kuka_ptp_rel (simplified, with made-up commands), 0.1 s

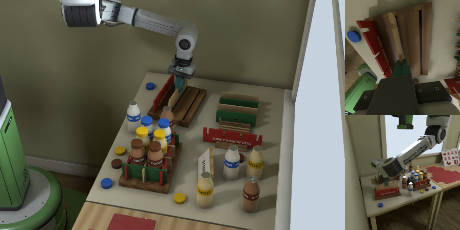R joints -92 65 107 97 -65 -85 -81, 634 230 894, -12 -3 -99, 93 -35 -11, 5. Torso joints 563. Base. Camera 627 -1355 2029, -1 78 -63, 100 1 0

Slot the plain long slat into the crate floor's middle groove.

PTP_REL {A1 -0.10, A2 -0.12, A3 -0.06, A4 -0.38, A5 0.16, A6 0.46, A7 0.42}
GRIP(0.0)
